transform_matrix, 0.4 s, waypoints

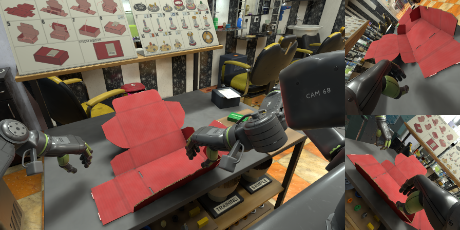R 358 -12 977, 29 2 -96, 90 33 28, 26, tips 15 27 124, 21 67 125, 4 68 125, -12 68 122, -28 70 110. L 563 291 933, 21 -4 -98, -21 97 -9, 20, tips 15 -29 124, 21 -64 125, 4 -64 125, -13 -65 122, -28 -67 109. Base. Camera 11 252 1366, 77 -41 -49, -49 -87 -3
right matrix: -0.319 0.902 0.291 0.358 0.944 0.329 0.018 -0.012 -0.079 0.280 -0.957 0.977; gripper: 0.026; thumb: 0.015 0.027 0.124; index: 0.021 0.067 0.125; middle: 0.004 0.068 0.125; ring: -0.012 0.068 0.122; little: -0.028 0.070 0.110
left matrix: -0.954 -0.212 0.211 0.563 -0.226 0.973 -0.045 0.291 -0.196 -0.091 -0.976 0.933; gripper: 0.020; thumb: 0.015 -0.029 0.124; index: 0.021 -0.064 0.125; middle: 0.004 -0.064 0.125; ring: -0.013 -0.065 0.122; little: -0.028 -0.067 0.109
base: 0.000 0.000 0.000

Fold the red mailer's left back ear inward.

right matrix: -0.288 0.888 0.359 0.351 0.953 0.304 0.012 0.014 -0.098 0.346 -0.933 0.965; gripper: 0.025; thumb: 0.015 0.027 0.125; middle: 0.004 0.068 0.126; little: -0.028 0.069 0.109
left matrix: -0.970 -0.042 0.240 0.598 -0.051 0.998 -0.032 0.315 -0.238 -0.044 -0.970 0.918; middle: 0.003 -0.063 0.125; ring: -0.012 -0.064 0.122; little: -0.027 -0.067 0.109
